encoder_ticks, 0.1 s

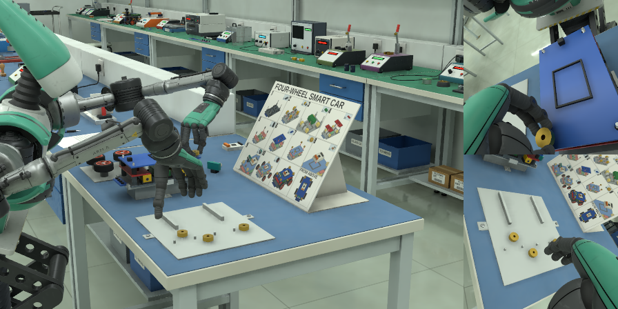R joints 99 98 -60 110 125 -82 -43, 432 -368 138, 0 0 -100, 50 87 0, 96, tips 15 -21 118, 21 114 119, 4 115 121, -12 116 117, -27 111 98. L joints 113 31 -80 70 128 -109 -93, 533 113 114, -1 0 -100, 81 59 0, 17, tips 14 -31 123, 24 -62 125, 6 -63 125, -10 -42 56, -22 -42 51. Torso joints 112. Base. Camera 335 -1601 583, 17 95 -27, 98 -18 -1
3170,3162,1367,3305,3465,1113,1557,96,15,-21,118,21,114,119,4,115,121,-12,116,117,-27,111,98,3335,2397,1137,2849,3505,808,992,17,14,-31,123,24,-62,125,6,-63,125,-10,-42,56,-22,-42,51,112,0,0,2048

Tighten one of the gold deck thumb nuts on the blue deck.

3170,3163,1367,3306,3465,1113,1557,96,16,-20,118,21,114,119,4,115,121,-12,116,117,-28,113,96,3335,2402,1139,2853,3507,816,1006,2,14,-35,122,24,-60,124,6,-61,124,-11,-43,56,-22,-42,51,112,0,0,2048
